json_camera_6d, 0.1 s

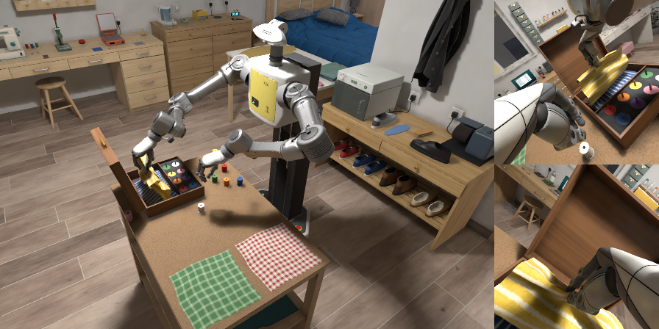R -461 20 1469, -8 82 57, -81 28 -51, 0, tips 17 41 134, 26 53 135, 3 51 135, -11 50 131. L -179 50 1424, -22 76 61, 93 -3 37, 4, tips 17 -40 134, 24 -60 135, 7 -61 135, -11 -61 132. Base. Camera 1054, 2 -81 -59
{"right": {"position": [-0.461, 0.020, 1.469], "rotation": [0.579, 0.500, -0.644, -0.811, 0.278, -0.514], "gripper": 0.000, "thumb": [0.017, 0.041, 0.134], "index": [0.026, 0.053, 0.135], "middle": [0.003, 0.051, 0.135], "ring": [-0.011, 0.050, 0.131]}, "left": {"position": [-0.179, 0.050, 1.424], "rotation": [-0.301, -0.651, 0.697, 0.928, -0.032, 0.371], "gripper": 0.004, "thumb": [0.017, -0.040, 0.134], "index": [0.024, -0.060, 0.135], "middle": [0.007, -0.061, 0.135], "ring": [-0.011, -0.061, 0.132]}, "base": [0.000, 0.000, 0.000]}

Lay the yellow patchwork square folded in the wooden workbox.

{"right": {"position": [-0.461, 0.018, 1.468], "rotation": [0.580, 0.494, -0.648, -0.811, 0.271, -0.518], "gripper": 0.000, "thumb": [0.021, 0.073, 0.118], "index": [0.020, 0.035, 0.126], "middle": [0.005, 0.042, 0.130], "ring": [-0.011, 0.052, 0.131]}, "left": {"position": [-0.179, 0.050, 1.424], "rotation": [-0.301, -0.651, 0.697, 0.928, -0.032, 0.371], "gripper": 0.005, "thumb": [0.017, -0.040, 0.134], "index": [0.024, -0.060, 0.135], "middle": [0.007, -0.061, 0.135], "ring": [-0.012, -0.061, 0.132]}, "base": [0.000, 0.000, 0.000]}
